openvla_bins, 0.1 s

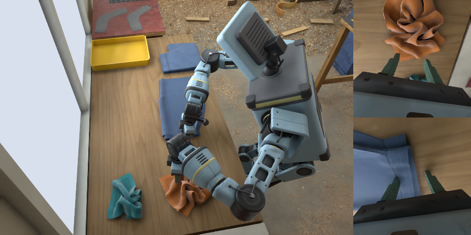R 40 94 1491, -17 63 76, 16 78 -61, 63. L 7 237 1199, 0 66 75, -9 75 -65, 60. Base. Camera 1198, 0 -66 -75

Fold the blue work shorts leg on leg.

128 128 129 128 128 128 147 128 128 128 128 128 128 140 128 128 128
